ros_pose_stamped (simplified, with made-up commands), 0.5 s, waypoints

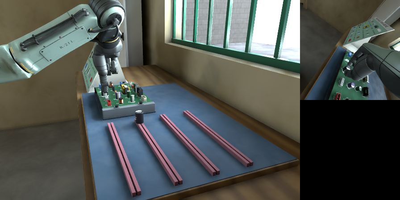R 538 192 83, 0 5 -100, -3 100 5, 8, tips 20 37 149, 21 73 150, 8 53 78, -13 51 69. Base. Camera 551 -527 291, 18 92 -35, 98 -19 -2
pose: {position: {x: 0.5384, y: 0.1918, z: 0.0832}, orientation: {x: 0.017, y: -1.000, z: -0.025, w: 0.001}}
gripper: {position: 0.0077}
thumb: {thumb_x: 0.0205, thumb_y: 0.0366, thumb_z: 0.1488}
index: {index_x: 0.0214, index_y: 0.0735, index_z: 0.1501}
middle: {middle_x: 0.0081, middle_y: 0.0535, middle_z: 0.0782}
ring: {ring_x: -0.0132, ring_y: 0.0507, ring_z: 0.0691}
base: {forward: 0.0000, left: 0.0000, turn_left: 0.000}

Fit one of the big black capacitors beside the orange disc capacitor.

pose: {position: {x: 0.5384, y: 0.1919, z: 0.0803}, orientation: {x: 0.017, y: -1.000, z: -0.025, w: 0.001}}
gripper: {position: 0.0115}
thumb: {thumb_x: 0.0202, thumb_y: 0.0330, thumb_z: 0.1490}
index: {index_x: 0.0207, index_y: 0.0768, index_z: 0.1504}
middle: {middle_x: 0.0080, middle_y: 0.0535, middle_z: 0.0782}
ring: {ring_x: -0.0132, ring_y: 0.0508, ring_z: 0.0692}
